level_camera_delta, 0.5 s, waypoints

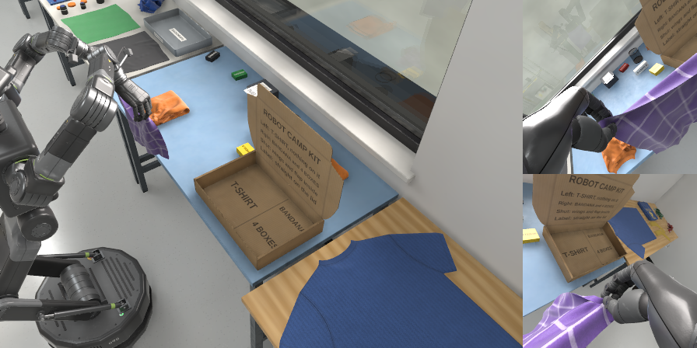R -406 993 1195, -5 100 2, 90 5 -43, 0, tips 16 49 121, 23 58 125, 5 55 124, -13 51 121, -28 54 110. L -558 992 1416, 14 99 6, -91 15 -40, 0, tips 16 -47 121, 18 -58 125, 4 -53 124, -13 -51 122, -27 -53 109. Base. Camera 1385, 0 74 68, 100 -1 0

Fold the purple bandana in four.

R500500500t503520488i497482493m500494497r500500500l500500500 L500500500t503479488i502519492m501505497r500500500l500500500 B500500500
